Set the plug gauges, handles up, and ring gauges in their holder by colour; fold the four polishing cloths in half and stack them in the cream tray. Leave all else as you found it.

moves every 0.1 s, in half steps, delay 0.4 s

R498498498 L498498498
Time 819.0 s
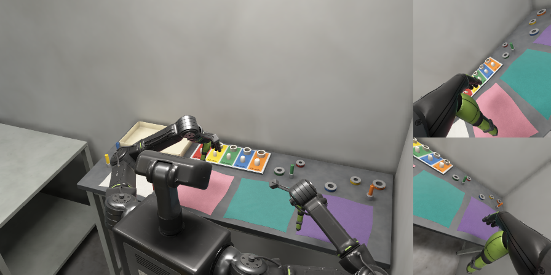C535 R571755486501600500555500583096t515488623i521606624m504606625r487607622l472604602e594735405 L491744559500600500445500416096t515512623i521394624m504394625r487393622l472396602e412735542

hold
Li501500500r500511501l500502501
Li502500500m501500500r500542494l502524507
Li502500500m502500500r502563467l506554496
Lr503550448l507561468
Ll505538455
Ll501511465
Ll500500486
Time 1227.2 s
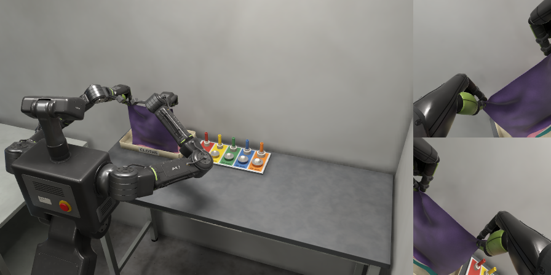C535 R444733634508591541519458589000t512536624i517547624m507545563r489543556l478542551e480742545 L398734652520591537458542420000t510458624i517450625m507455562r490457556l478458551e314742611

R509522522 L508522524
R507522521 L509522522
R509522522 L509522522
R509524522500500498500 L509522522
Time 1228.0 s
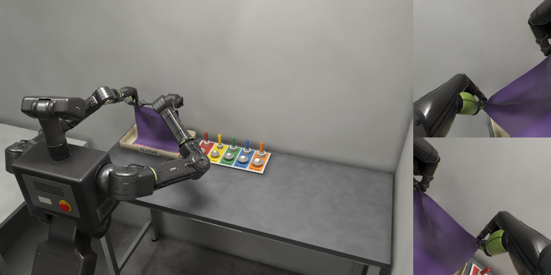C535 R449742646508591541519458589000t512536624i517547624m507545563r489543556l478542551e477746547 L403743664520591537458542420000t510458624i517450625m507455562r490457556l478458551e317746610

R509522522 L507522521e512502500
R509522522 L509524520e514506498
R509522522 L511522522
R507522521 L509522522
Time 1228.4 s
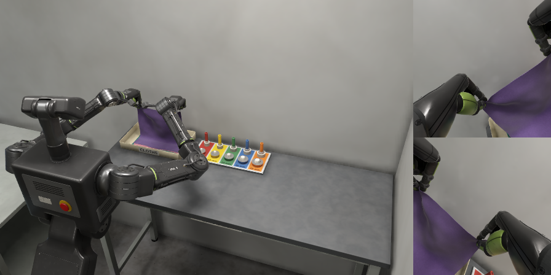C535 R451748651508591541518458589000t512536624i517547624m507545563r489543556l478542551e475748548 L405749670520591537458542420000t510458624i517450625m507455562r490457556l478458551e319747609

R507520519 L507522519
R506520515 L506520515
R502518511e495500503 L503518509
R501516504 L501516504
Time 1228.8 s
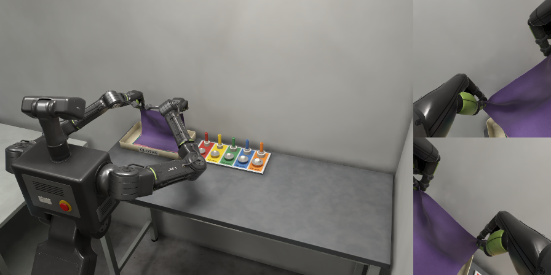C535 R453753657508591541518458589000t512536624i517547624m507545563r489543556l478542551e473749550 L407754675520591537458542420000t510458624i517450625m507455562r490457556l478458551e321748609

R502510500 L500510502
R500506500 L500506500
R498502500 L498502500
R498502500 L498500498
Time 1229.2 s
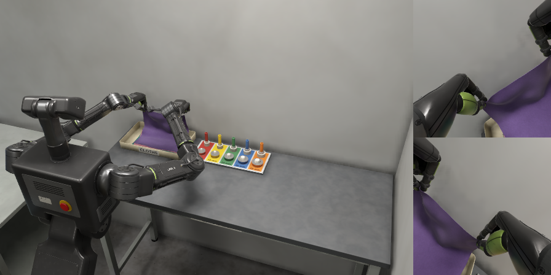C535 R454759661508591541518458589000t512536624i517547624m507545563r489543556l478542551e472750551 L409760679520591537458542420000t510458624i517450625m507455562r490457556l478458551e323750608

hold
L498498498
hold
hold
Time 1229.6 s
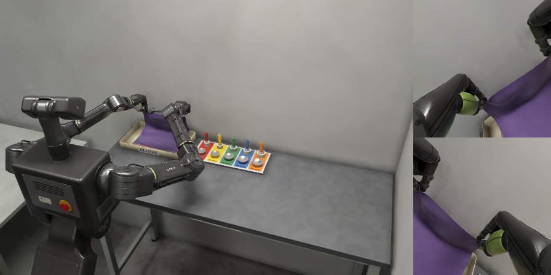C535 R455760661508591541518458589000t512536624i517547624m507545563r489543556l478542551e471750550 L409762680520591537458542420000t510458624i517450625m507455562r490457556l478458551e323750608

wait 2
R499502496 L498502498
R497506493 L499506496
R497512493 L497512493
R495514493 L495516493500498502500
R494516489 L492518488
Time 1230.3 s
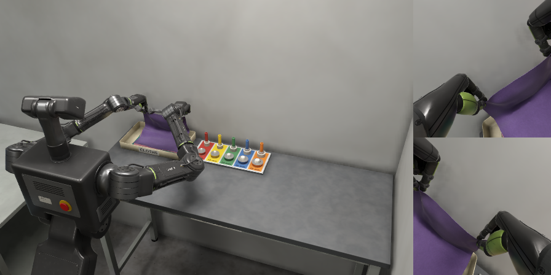C535 R455761661508591541518458589000t512536624i517547624m507545563r489543556l478542551e471751550 L409762679520591538458543420000t510458624i517450625m507455562r490457556l478458551e323750608

R491520482 L493518483498500500500
R489522478498500502500 L489522480498500502500
R490522476496500501500 L488522478498500502500
R490522476 L488522476496500501500
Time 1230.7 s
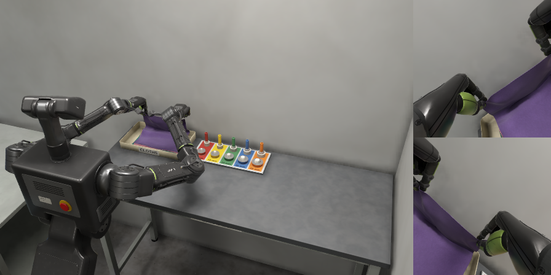C535 R454764660508591541518458589000t512536624i517547624m507545563r489543556l478542551e471752549 L408765679519591537458542420000t510458624i517450625m507455562r490457556l478458551e322752607

R488522476496500499500 L488522476496500501500
R488522476496500501500 L488522476496500501500
R488520474496500501500 L488522476
R488520474 L488520476498500502500
